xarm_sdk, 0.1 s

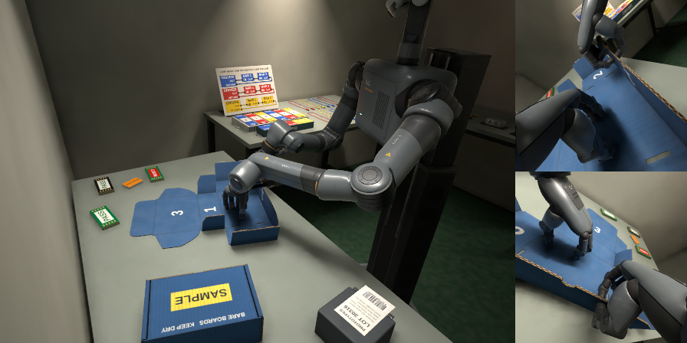R 497 -73 52, -11 1 -99, 99 -6 -11, 0, tips 18 30 108, 24 45 105, 6 45 64, -13 42 57. L 574 54 19, 0 -1 -100, -22 97 -1, 50, tips 17 -14 124, 27 -80 125, 6 -81 125, -16 -80 121. Base. Camera 642 954 644, -13 -88 -46, -99 13 3
right.set_servo_cartesian([497.3, -73.0, 51.8, -173.8, 0.1, 86.4])
right.set_gripper_position(0)
right.move_thumb(17.8, 30.0, 107.6)
right.move_index(23.8, 44.7, 104.8)
right.move_middle(5.6, 44.8, 64.0)
right.move_ring(-13.5, 41.9, 57.2)
left.set_servo_cartesian([574.4, 54.5, 19.3, -179.7, 0.1, -167.1])
left.set_gripper_position(443)
left.move_thumb(16.8, -14.3, 123.5)
left.move_index(26.6, -80.3, 125.0)
left.move_middle(5.6, -81.3, 124.9)
left.move_ring(-15.6, -80.4, 120.9)
base.move(0.0, 0.0, 0.0)

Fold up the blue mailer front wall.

right.set_servo_cartesian([498.3, -73.3, 42.8, -173.0, 0.3, 86.4])
right.move_thumb(19.1, 42.8, 101.4)
right.move_index(22.9, 33.5, 97.8)
right.move_middle(5.6, 44.8, 63.9)
right.move_ring(-13.4, 42.2, 56.8)
left.set_servo_cartesian([578.8, 56.0, 54.0, -175.8, -0.5, -167.6])
left.set_gripper_position(405)
left.move_thumb(17.5, -17.0, 124.0)
left.move_index(26.6, -79.2, 125.0)
left.move_middle(5.6, -80.7, 125.6)
left.move_ring(-16.0, -80.9, 120.8)
